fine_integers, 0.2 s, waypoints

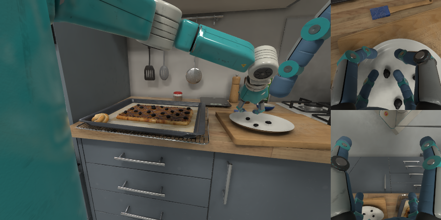R 285 55 216, 0 0 -100, 0 100 0, 126, tips 0 -73 123, 72 0 123, 0 72 123, -72 0 123. L 700 349 84, 60 35 -72, 79 -36 49, 41, tips 0 27 123, 28 0 123, 0 -27 123, -28 0 123. Camera 129 78 232, 53 79 -29, 83 -56 0
28520,5511,21617,15,-31400,3,12610,0,-7254,12323,7235,0,12329,0,7235,12329,-7235,0,12329,69963,34860,8383,22409,17219,11371,4115,0,2738,12329,2753,0,12349,0,-2717,12332,-2754,0,12342

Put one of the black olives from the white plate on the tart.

28503,5510,21621,13,-31409,1,12610,0,-7253,12323,7235,0,12329,0,7235,12329,-7235,0,12329,69683,34674,7010,22777,16417,11233,3738,0,2488,12279,2453,0,12299,0,-2467,12282,-2454,0,12292
